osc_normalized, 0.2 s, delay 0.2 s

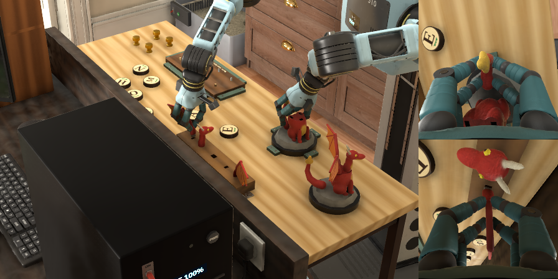R 582 -123 833, 9 -15 -98, 86 50 0, 2, tips 18 -8 129, 19 10 129, -19 7 130, -19 -6 130. L 296 -67 819, 26 -36 -90, -96 -1 -27, 7, tips 19 11 129, 19 -13 131, -19 -15 131, -19 13 130. Base. Camera 1100 1446 1931, -29 -77 -57, -94 35 -1

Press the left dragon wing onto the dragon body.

[0.000, 0.000, 0.000, 0.000, 0.000, 0.000, 1.00, 0.000, 0.000, 0.000, 0.000, 0.000, 0.000, 0.000, 0.000, 0.000, 0.000, 0.000, 0.000, -0.004, 0.001, 0.003, 0.000, 0.000, 0.000, 1.00, 0.000, 0.000, 0.000, 0.000, 0.000, 0.000, 0.000, 0.000, 0.000, 0.000, 0.000, 0.000, 0.000, 0.000, 0.000]
